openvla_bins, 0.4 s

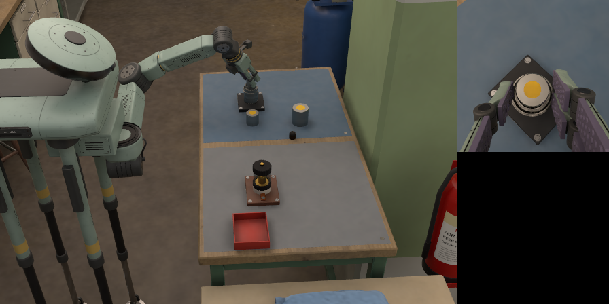R 79 -278 2136, 40 42 81, 71 41 -56, 41. Base. Camera 1196, -3 -79 -61

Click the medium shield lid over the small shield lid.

127 118 104 128 131 130 141 128 128 128
